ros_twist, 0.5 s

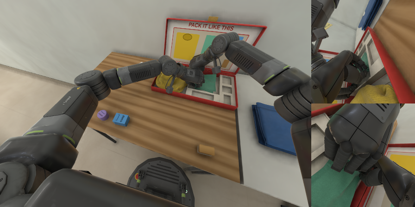R 680 -89 29, 34 -27 -90, 9 96 -26, 0, tips 16 45 122, 21 59 126, 4 54 124, -13 56 121, -28 57 109. L 588 -81 25, 42 -27 -87, 8 96 -26, 1, tips 16 -43 122, 21 -59 125, 4 -58 125, -12 -59 122, -27 -61 109. Base. Camera 150 19 454, 53 16 -83, 24 -97 -4

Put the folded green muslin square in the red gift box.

right_twist: {linear: {x: -0.001, y: 0.006, z: 0.026}, angular: {x: 0.00, y: 0.00, z: 0.00}}
right_gripper: {position: 0.020}
right_thumb: {thumb_x: 0.000, thumb_y: -0.013, thumb_z: 0.003}
right_index: {index_x: 0.000, index_y: 0.010, index_z: 0.001}
right_middle: {middle_x: 0.000, middle_y: 0.023, middle_z: 0.001}
right_ring: {ring_x: 0.000, ring_y: 0.010, ring_z: 0.000}
right_little: {little_x: 0.002, little_y: 0.012, little_z: 0.000}
left_twist: {linear: {x: -0.001, y: 0.006, z: 0.025}, angular: {x: 0.00, y: 0.00, z: 0.00}}
left_gripper: {position: 0.022}
left_thumb: {thumb_x: 0.000, thumb_y: 0.011, thumb_z: 0.000}
left_index: {index_x: 0.000, index_y: -0.010, index_z: 0.000}
left_middle: {middle_x: 0.001, middle_y: -0.010, middle_z: 0.000}
left_ring: {ring_x: 0.000, ring_y: -0.009, ring_z: 0.000}
left_little: {little_x: 0.000, little_y: -0.011, little_z: 0.000}
cmd_vel: {linear: {x: 0.000, y: 0.000}, angular: {z: 0.000}}
